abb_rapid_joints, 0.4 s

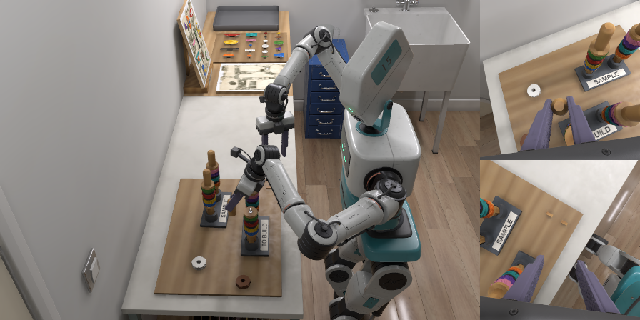R joints 144 23 -125 108 -44 73 131, 380 -98 236, 0 0 -100, -94 -35 0, 59. L joints 102 47 -82 111 -98 84 50, 522 159 231, 46 -13 -88, -27 -96 0, 26. Torso joints 364. Base. Camera 386 1319 1335, 7 -78 -62, -100 -6 -4
T_ROB_R: MoveAbsJ [144.4,23.1,-124.8,107.8,-43.7,72.8,130.7], vmax, fine, tool0;
T_ROB_R: g_MoveTo 59.2;
T_ROB_L: MoveAbsJ [101.9,46.6,-81.7,111.3,-97.7,84.3,50.1], vmax, fine, tool0;
T_ROB_L: g_MoveTo 26.2;
Set_torso [364.4];
Set_base [0.0,0.0,0.0];

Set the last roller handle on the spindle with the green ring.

T_ROB_R: MoveAbsJ [144.5,23.1,-124.8,107.8,-43.7,72.8,130.7], vmax, fine, tool0;
T_ROB_L: MoveAbsJ [110.4,44.0,-79.5,117.1,-91.3,94.7,67.6], vmax, fine, tool0;
T_ROB_L: g_MoveTo 0.0;
